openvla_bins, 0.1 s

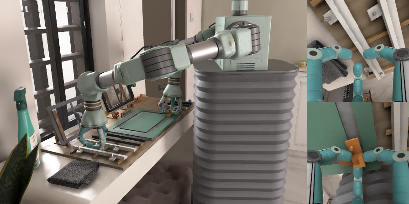R 85 56 1452, -10 97 24, 94 1 34, 22, tips 0 -20 132, 16 9 132, -16 10 132. L -208 167 1061, 3 96 28, 43 -27 86, 23, tips 0 20 133, 17 -10 132, -17 -10 132. Base. Camera 504, -3 -96 -28

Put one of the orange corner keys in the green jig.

128 129 129 128 131 129 12 128 128 128 128 127 128 128 128 128 128 128 128 128 128 128 42 128 128 128 128 128 128 128 128 128 128 128 128
